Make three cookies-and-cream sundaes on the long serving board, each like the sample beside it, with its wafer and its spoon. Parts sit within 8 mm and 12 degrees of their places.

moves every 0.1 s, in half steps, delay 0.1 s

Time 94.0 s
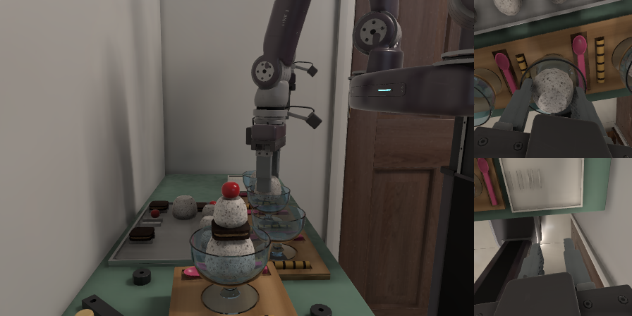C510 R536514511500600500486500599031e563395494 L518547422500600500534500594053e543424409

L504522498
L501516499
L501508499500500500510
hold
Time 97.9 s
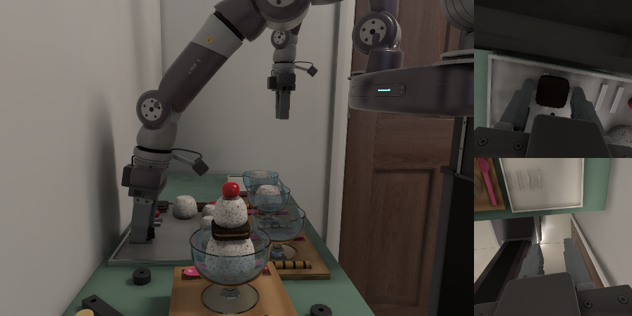C510 R536514511500600500486500599031e563395494 L458563399483599499496500600053e519459393

hold
hold
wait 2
L509478503
L517458514
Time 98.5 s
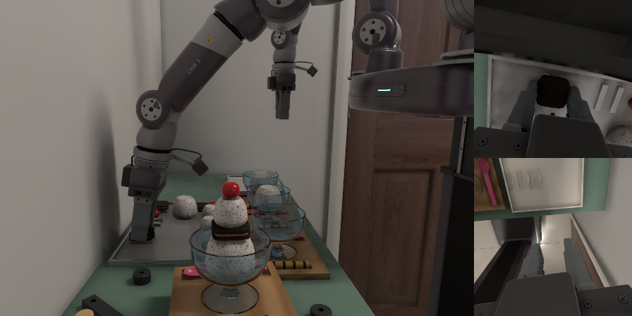C510 R536514511500600500486500599031e563395494 L458563399483599499496500600042e519459393

L542448539
L569450567
L585456582
L591460587
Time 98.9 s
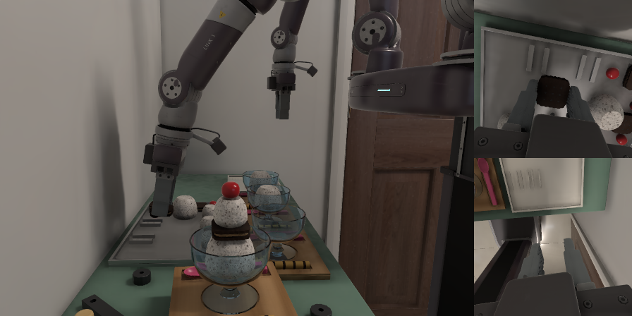C510 R536514511500600500486500599031e563395494 L468553409482598499496500600042e523447398

L592464589
L592464589
L592466589
L592464589
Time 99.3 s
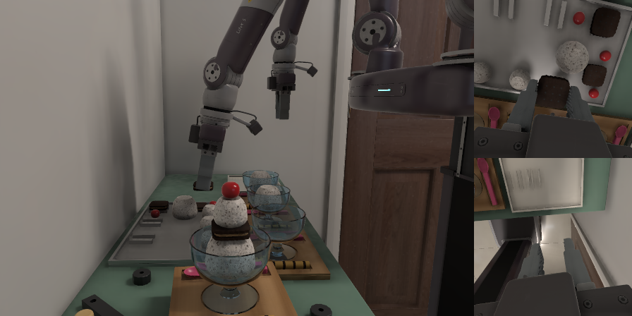C510 R536514511500600500486500599031e563395494 L486545427482598499496500600042e533434409

L595466588
L595466588
L594474587
L585484582
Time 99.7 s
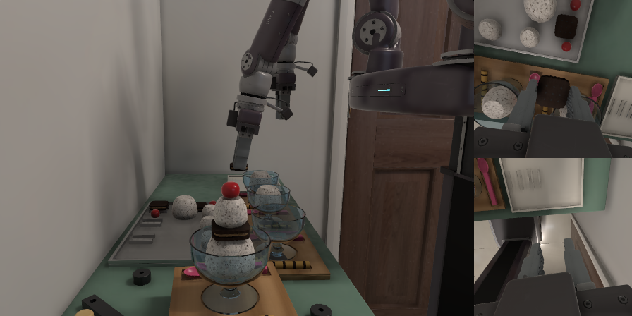C510 R536514511500600500486500599031e563395494 L505539446482598499496501600042e546426419

L566502561
L541516538
L520518516
hold
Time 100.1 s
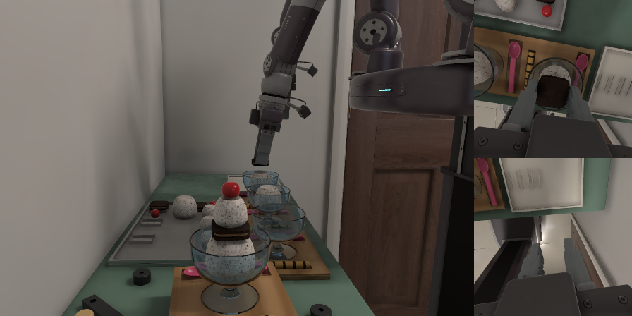C510 R536514511500600500486500599031e563395494 L516540457482598498496501600042e554426427

L503500500
hold
L503500500
L501508501
L500518503500498500500
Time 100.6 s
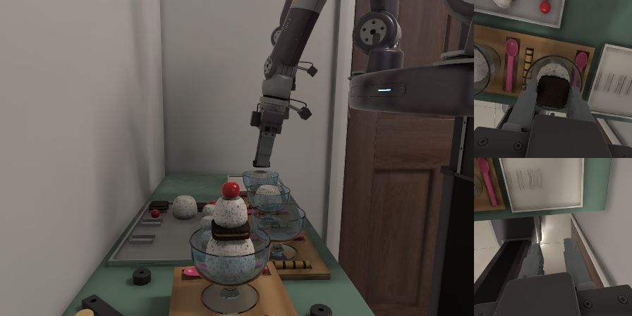C510 R536514511500600500486500599031e563395494 L517540457483599499496500600042e554427428

L500518500
L501510499
L501504499
L501502499501500501511
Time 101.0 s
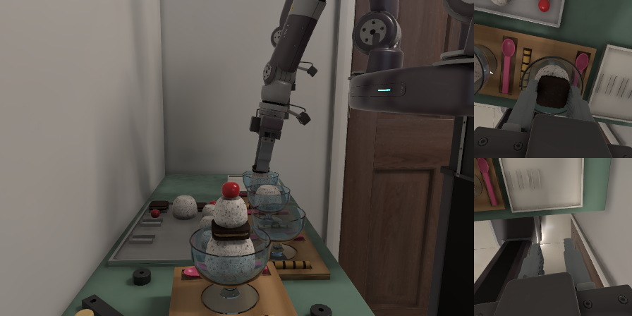C510 R536514511500600500486500599031e563395494 L516544458483599499495501600042e553430429

hold
hold
hold
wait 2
L503478497
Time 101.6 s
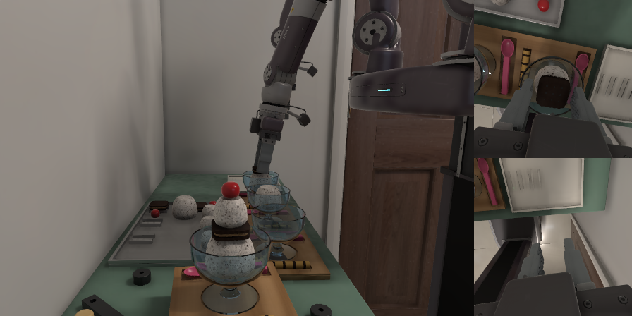C510 R536514511500600500486500599031e563395494 L516544458483598499495500600053e553430429

R500500494500500500506 L503458491
R489504482 L500454465501500499500
R477512465500498500517 L498464435500500497500
R460522443500496500500 L497476429
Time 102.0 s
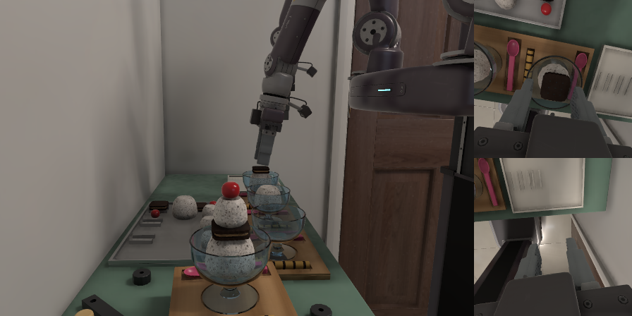C510 R535515510500600500486500599037e562396494 L516538455483598500495499600053e554424426

R443530426500494500514 L498488438
R435534415499492501500 L498494438498500496500
R430536411499490501506 L497494429
R430538408499490501500 L501492408498500496500
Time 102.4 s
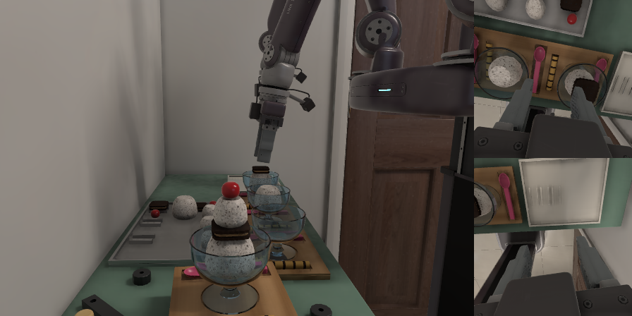C510 R524521497501600501482500598063e552400488 L515535442484599500495499600053e553419418

R431538406499490501500 L503492388498500496500e493476437
R431536406499490501500 L507490375500500494500e493478431
R430536408499488501500 L511490374500498494500
R430536408497488503500 L514488374500498494500
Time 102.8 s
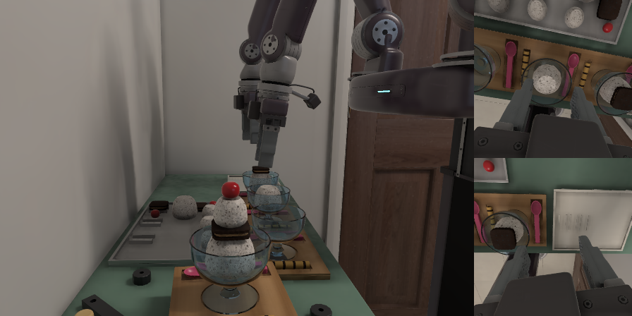C510 R509529479501600501475499597069e539409477 L516533421488599500496499600053e551414406

R430538408497488503500 L515490375498500493500
R432538409499488501500 L517490376498500493500
R429538409499488501500 L519490373498500493500
R430536411497490503500 L524490375497500494500
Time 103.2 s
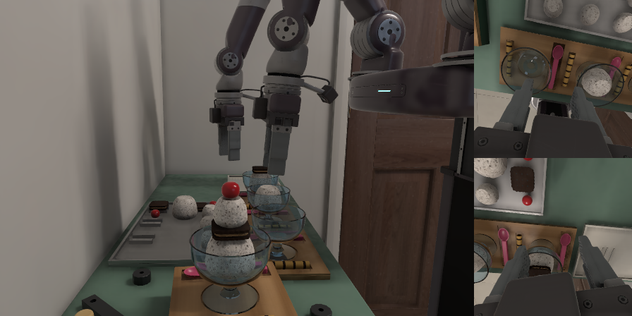C510 R494537460501600501467500594069e530421466 L518531395492600501495499600053e549409390

R430536411497492503500 L526488374497500494500
R433536413499492501500 L529488377497500494500
R438534420499492501500 L531490379498500493500
R451526438 L531490381
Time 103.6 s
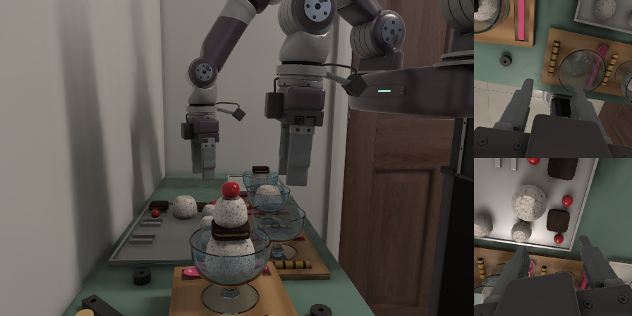C510 R480545442501600501461500592069e523435455 L523529370496600501495499600053e552407375

R467516459 L530490391497500494500
R484506479 L527492416
L521494443
R501500501499498501500 L512496470
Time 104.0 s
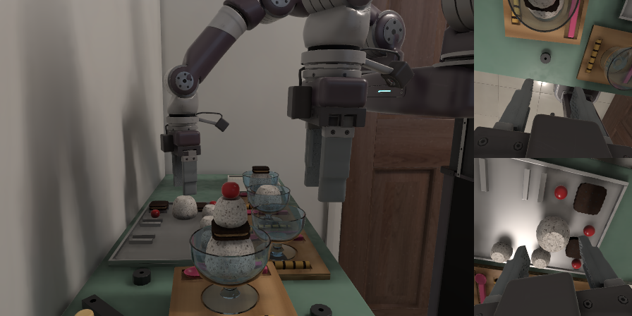C510 R472549432501600500459500591069e520445450 L528528348499600501495499600053e555406362

hold
L500498500
hold
hold
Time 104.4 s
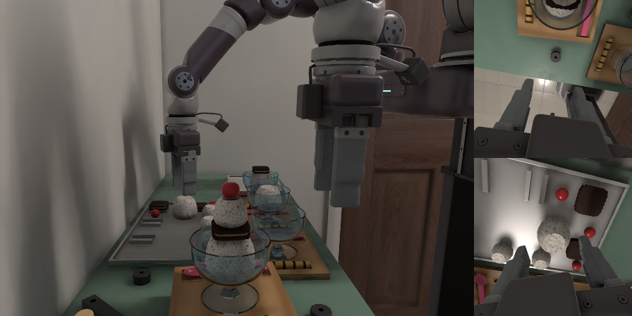C510 R472549432500600500458500591069e520445450 L530527344500600500495500600053e556406360

hold
R502498504
L502498504
R502498504
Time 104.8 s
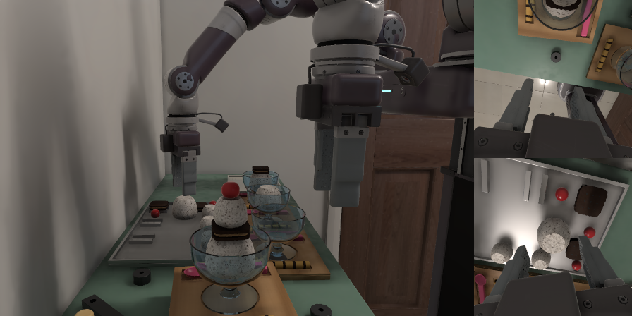C510 R472549432500600500458500591069e520445450 L530527344500600500495500600053e556406360

hold
hold
hold
R501516501
R501534501
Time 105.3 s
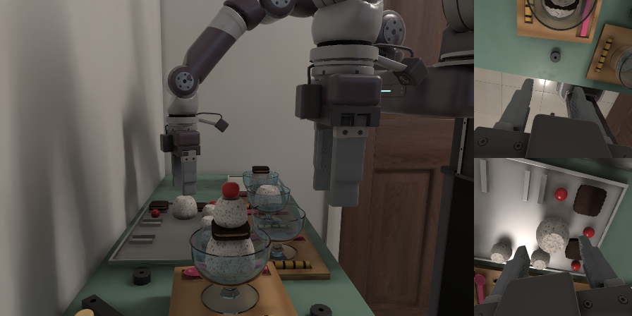C510 R472549432500600500458500591069e520445450 L530527344500600500495500600053e556406360

R503544503
R501542501
R501528501
R501512501
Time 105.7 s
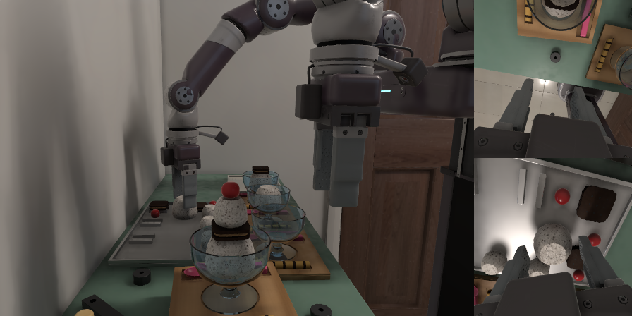C510 R472557432500600500458500591069e519452450 L530527344500600500495500600053e556406360

R501502501
hold
hold
R501498501500500500480
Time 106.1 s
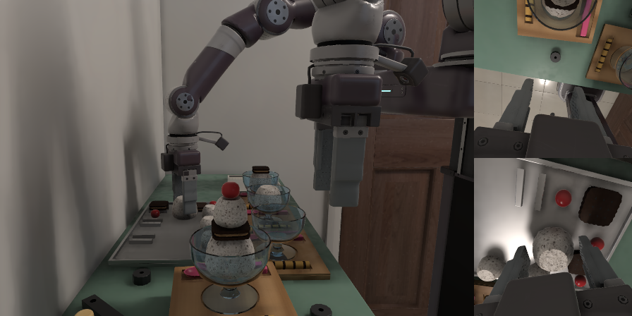C510 R472559432500600500458500591069e519454450 L530527344500600500495500600053e556406360

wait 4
R501498501500500500493
R501498501500500500504
hold
hold
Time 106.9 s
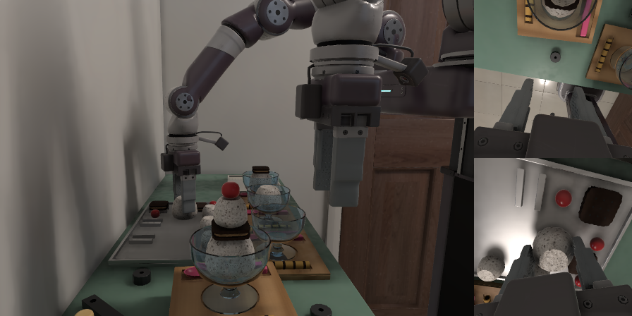C510 R472559432500600500458500591054e519454450 L530527344500600500495500600053e556406360

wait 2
R504478501
R510456495
R527440476
R552436456
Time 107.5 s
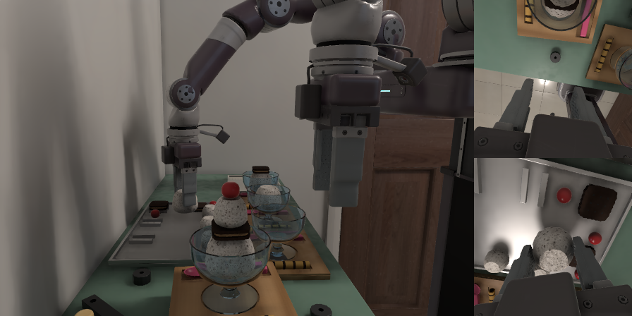C510 R472555432500600500458500591054e520450450 L529527344500600500495500600053e556406360

R570440437500500500500
R581448428
R586458425
R585462423
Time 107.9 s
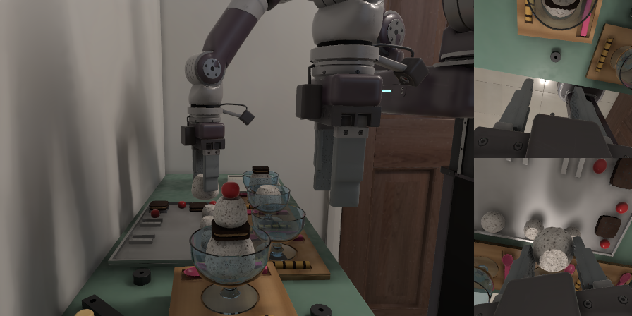C510 R487542418499600500458500591054e527436443 L530527344500600500495500600053e556406360

R586464422
R588464423
R589470422
R588478423
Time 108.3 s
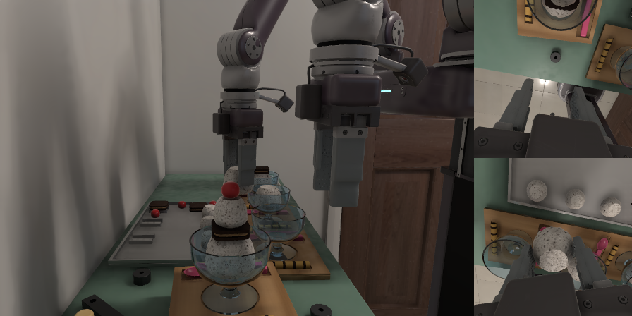C510 R502536404499600500458500591054e538428433 L530527344500600500495500600053e556406360

R578506431
R564534442
R540548466
R517544488
